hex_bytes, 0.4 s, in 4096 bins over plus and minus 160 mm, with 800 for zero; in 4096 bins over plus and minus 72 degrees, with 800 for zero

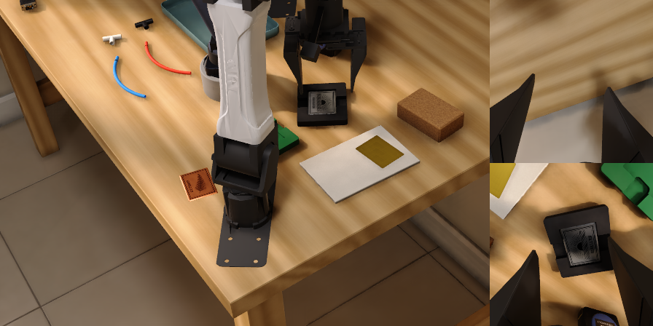R 42 796 1011, -1 100 -8, -100 0 8, 75. L 210 704 1320, -4 100 -3, 10 4 99, 75. Camera 856, -7 68 73, 99 11 0

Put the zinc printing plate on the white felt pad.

7AA7DA81E8147E57D30EC800800800800800800000
